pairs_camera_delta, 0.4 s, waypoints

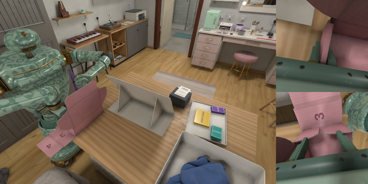R -425 169 828, 0 77 64, -85 -33 40, 74. L -277 110 1002, 39 84 37, -56 54 -63, 13. Base. Camera 727, -2 -78 -62

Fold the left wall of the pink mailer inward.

R: position x=+2 y=+6 z=+5 rotation rx=-0.1 ry=+0.1 rz=-0.1 grip=-8 | L: position x=+2 y=+7 z=+6 rotation rx=-0.6 ry=+0.7 rz=-0.9 | base forward=+0 left=+0 turn_left=+0.0
